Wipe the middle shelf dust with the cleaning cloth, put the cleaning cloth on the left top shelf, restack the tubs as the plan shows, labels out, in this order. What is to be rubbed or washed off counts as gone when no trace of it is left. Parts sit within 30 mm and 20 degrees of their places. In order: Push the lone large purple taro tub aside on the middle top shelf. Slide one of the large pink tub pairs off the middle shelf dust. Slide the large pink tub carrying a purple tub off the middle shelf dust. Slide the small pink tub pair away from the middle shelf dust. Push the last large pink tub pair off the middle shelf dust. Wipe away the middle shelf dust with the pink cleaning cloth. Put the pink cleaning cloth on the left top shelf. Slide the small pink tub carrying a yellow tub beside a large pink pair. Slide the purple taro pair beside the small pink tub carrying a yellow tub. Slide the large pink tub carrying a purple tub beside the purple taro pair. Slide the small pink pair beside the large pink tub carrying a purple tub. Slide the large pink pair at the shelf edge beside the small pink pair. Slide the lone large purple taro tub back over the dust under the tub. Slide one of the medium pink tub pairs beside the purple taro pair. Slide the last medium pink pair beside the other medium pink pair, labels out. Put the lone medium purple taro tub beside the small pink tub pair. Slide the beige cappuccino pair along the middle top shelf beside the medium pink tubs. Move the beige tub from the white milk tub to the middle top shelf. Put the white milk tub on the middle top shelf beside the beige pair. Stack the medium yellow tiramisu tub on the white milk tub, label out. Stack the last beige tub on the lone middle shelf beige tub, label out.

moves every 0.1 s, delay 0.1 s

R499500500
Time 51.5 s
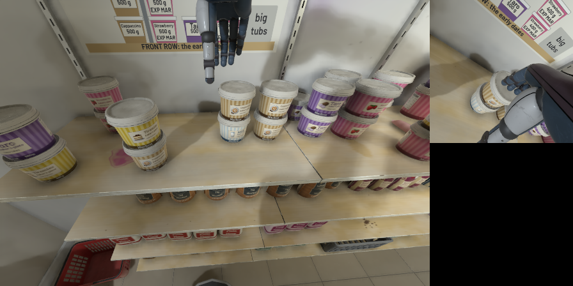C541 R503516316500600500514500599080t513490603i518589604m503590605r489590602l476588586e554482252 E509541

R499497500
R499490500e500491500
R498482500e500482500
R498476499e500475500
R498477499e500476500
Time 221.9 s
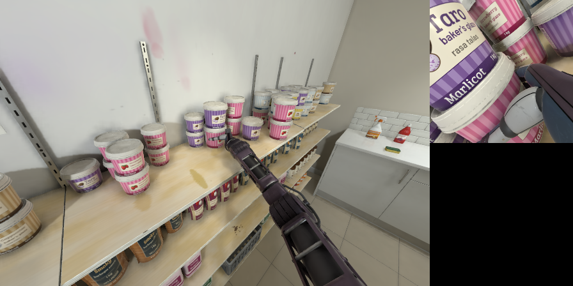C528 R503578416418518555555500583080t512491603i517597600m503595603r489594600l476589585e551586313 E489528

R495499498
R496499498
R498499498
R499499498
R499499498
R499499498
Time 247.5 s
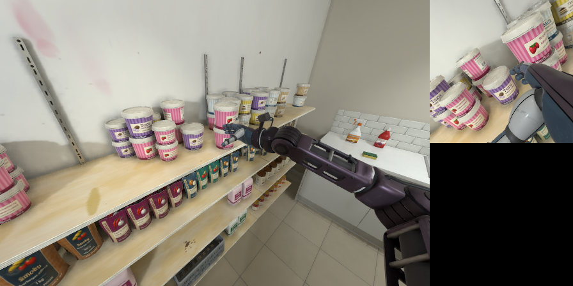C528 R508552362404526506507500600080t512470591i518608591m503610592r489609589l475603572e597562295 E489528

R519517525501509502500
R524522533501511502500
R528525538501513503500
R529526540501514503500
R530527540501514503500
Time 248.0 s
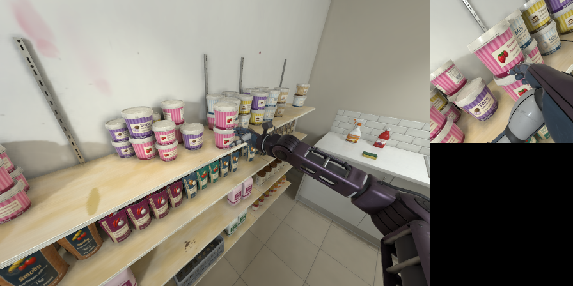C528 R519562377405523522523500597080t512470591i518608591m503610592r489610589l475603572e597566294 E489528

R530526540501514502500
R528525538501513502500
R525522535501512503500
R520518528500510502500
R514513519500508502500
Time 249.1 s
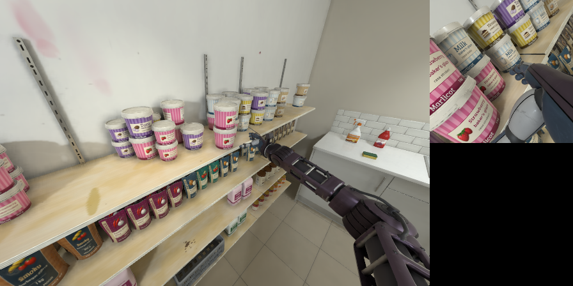C528 R535577401413517546547500588080t512470591i518608591m503610592r489610589l475603572e589577299 E489528

R480503506500506500500
R469504513500507500500
R463503519500506500500e463513520
R463502522500504500500
R467500521t500503503i500495504m500495504r500494504l501495505
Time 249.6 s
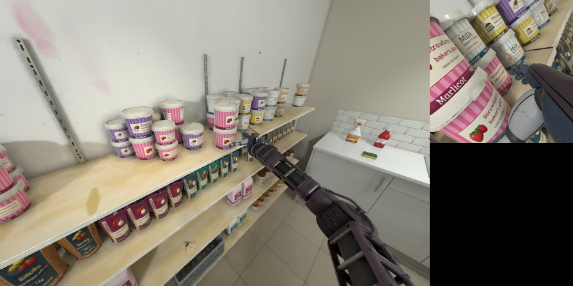C528 R524578407417517553554501584080t512470591i518608591m503610592r489610589l475603572e579583304 E489528

R475499515t500505504
R482499510m500495504r500495504l501495505
R491499504i500495504m500495504r500496503l500495504
Ri500496503m500495504r500496503l500495504
Rt500502501i500495503m500495503r500495503l500490507
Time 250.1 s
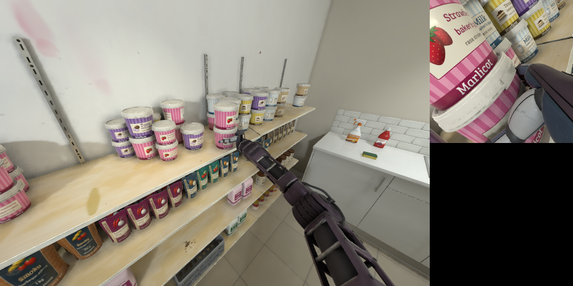C528 R515578414417518554555500584080t512475595i518602596m503603597r489603594l477594581e567583310 E489528

Rt500503502i500495504m500494504r500495503l500492505
Rt500504503i500495503m500494503r500496503
Rt500504503i500501499m500495503r500496503l499500500
Rt500505503m500495503r500496503l499501499
Rt500505502m501500500r500495503
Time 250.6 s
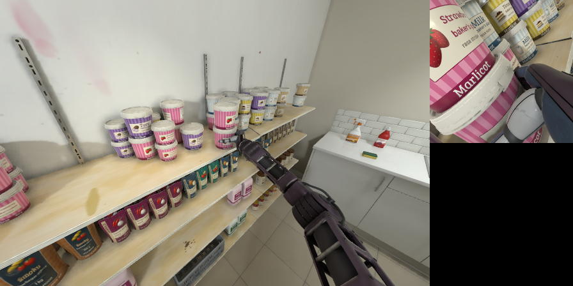C528 R515578414418518554555500584080t512480598i518598599m503596602r489596599l477585587e566583310 E489528

Rt500505503r500495503
R497499498500500500500t500505503r500499500
Rm500499500
Rt500507503
Rt500506502
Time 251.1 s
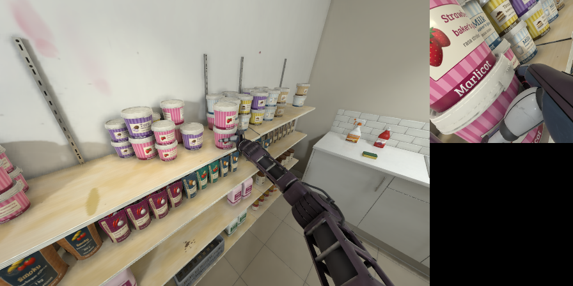C528 R515578414418518554555500583080t512487602i518600597m504596602r489595600l477585587e566583310 E489528

Rt500502501l500503499
Rt501513503i500495502m500495501r500498501l500505497
Rt501526504i499489505m500491502r501496501
Rt501537502i499484505m500488502r501494502
R495499495m500487502r501492502
R490499488500501500500t502534502
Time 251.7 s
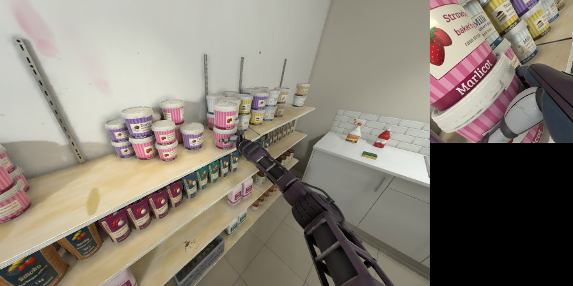C528 R515578414418518554555500584080t512492604i517598598m503597602r489596599l477590584e566583310 E489528

R484499480i500486505m500486503
R479498472500501500500t501531502i500485505m500484503r500491503
R475498467501501500500
R475498468
R476498470e501512494
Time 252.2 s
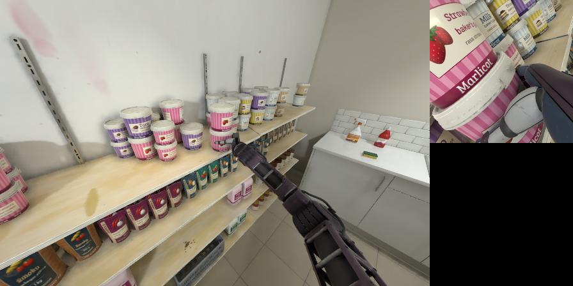C528 R509578405419518556557500582080t513494604i518599598m503598601r489597599l477590584e567590307 E489528

R477498473500500501500
R477499472
R475499473
R472498473
R471498474t500531502m501485503r500491503
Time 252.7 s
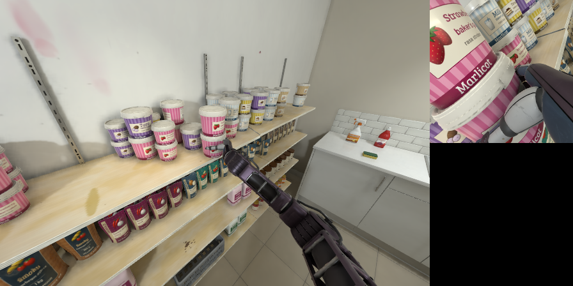C528 R500578393420517557558500581080t513493604i518598598m503597602r489596599l477590584e565596304 E489528

R470498476e488507500
R470499478e487505501
R470499478
R471499477
R471499475
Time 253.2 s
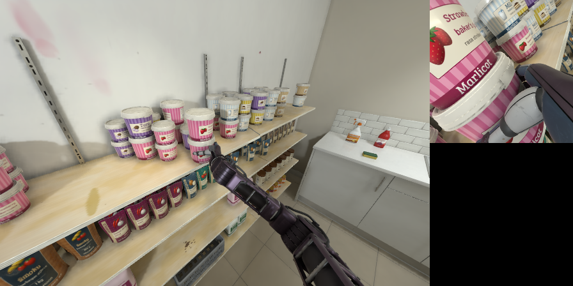C528 R487578383420517557558500582080t512493604i518598598m503597602r489596599l477590584e559600304 E489528

R472499474
R472499473500498500500e486506499
R473499474e487504500
R474498476500498500500t499530502r501490503
R476499479500498500500
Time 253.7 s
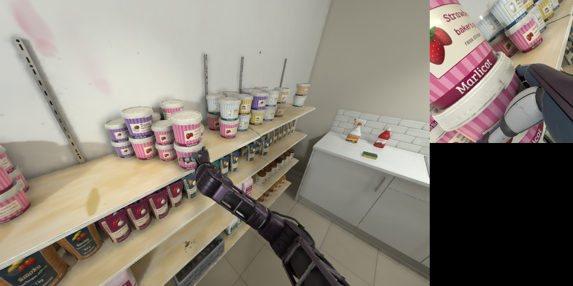C528 R476578372419517556557500582080t512493604i518598598m503597602r489596599l477590584e552603304 E489528

R478499482
R480499484500498500500
R484499487
hold
hold
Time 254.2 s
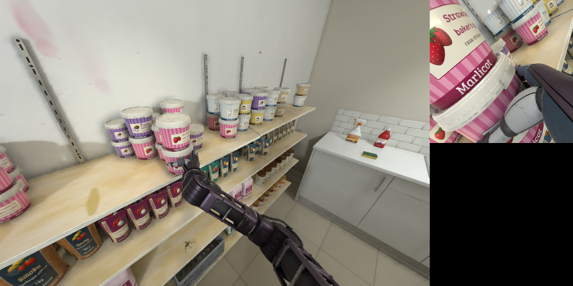C528 R467578365418517555556500583080t512493604i518598598m503597602r489596599l477590584e545605303 E489528

hold
Rt500522503i500490504m500488502r500492503
Rt500507502i500497502m500496501r500497501
Rt500499499i500501499m500501499r500501499l500501499
Rt500497499i500503498m500503498r500503498l500503498
Rt502495498i500505496m500505497r500504497
R498499498t502484490i500509493m500511491r501508494l499512489
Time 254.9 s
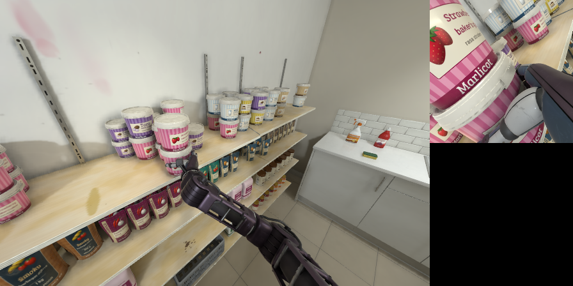C528 R467578364418517554555500583080t512490603i518601596m503600600r489598598l477591584e545605303 E489528

Rt502483490i500510492r501509493l498510490
Rt500487491i500506495m500505495r500508494
Rt499494495i500500501r500504497l499504496
Rt499498498i500497503m500499501l499503497
Rt499499499l499503497
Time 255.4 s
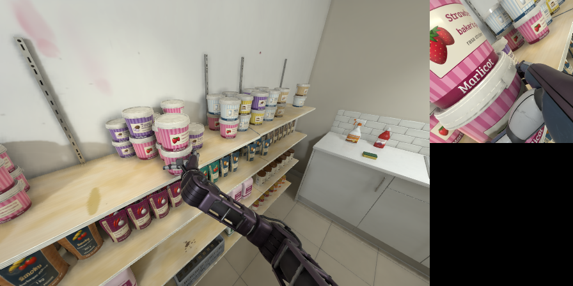C528 R467578365418517554555500584080t513472592i518609590m503608593r490608590l476601575e545605304 E489528

Rl499502497
hold
hold
R509498495
R521497492e523500497
R536495494501499500500e538498496
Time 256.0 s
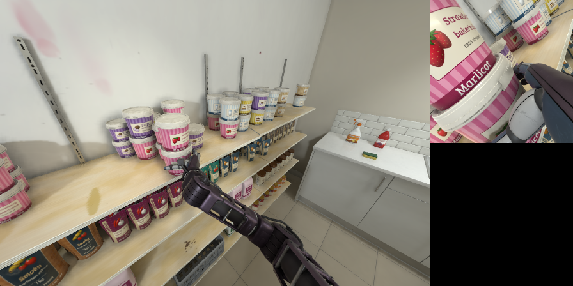C528 R469578364418517554555500583080t513472592i518607592m503608593r490608590l475601574e546605303 E489528

R545495501501497500500t500498499i500501499m500501499r500501499l499503497e547494494
R547497517501495499500e548489495
R541498534500494500500e541483498
R532498549500495500500t500499499e526479504
R522498556500497500500l500501499e510478509
